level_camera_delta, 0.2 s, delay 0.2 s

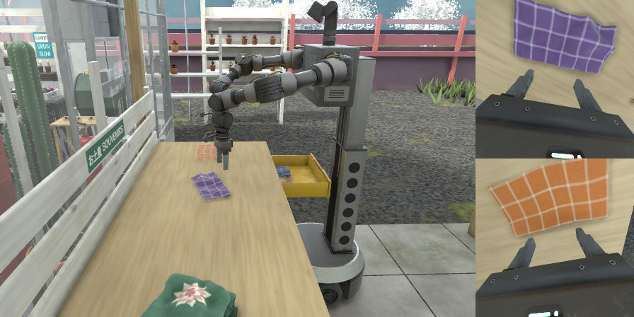R -117 595 1896, 0 100 0, -5 0 100, 80. L -66 574 1435, 0 100 0, -35 0 94, 79. Base. Camera 1486, 0 36 93, 100 0 0

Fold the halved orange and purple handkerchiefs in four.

R498525506500499500500 L495532505 B500500500
